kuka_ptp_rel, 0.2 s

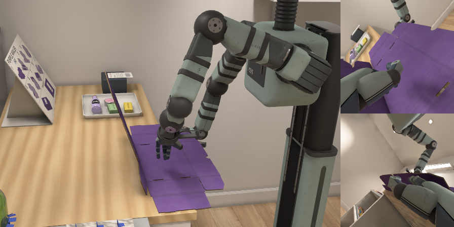R joints 12 39 94 43 -69 -85 -97, 267 -193 694, 11 83 -54, 8 54 84, 46, tips 50 67 70, 22 120 81, 4 131 84, -15 122 82. L joints 118 -13 -17 103 -55 -8 -74, 430 93 856, -1 6 -100, 0 100 6, 1, tips 43 -69 61, 19 -84 106, 11 -83 108, -11 -84 102. Torso joints 742. Base. Camera 701 1271 1530, -21 -90 -39, -98 21 3

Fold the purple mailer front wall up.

R: PTP_REL {A1 6.09, A2 -2.44, A3 -17.94, A4 0.66, A5 -10.06, A6 13.90, A7 3.87}
R: GRIP(45.9)
L: PTP_REL {A1 0.04, A2 -0.17, A3 0.08, A4 -0.04, A5 0.07, A6 0.03, A7 0.19}
L: GRIP(1.1)
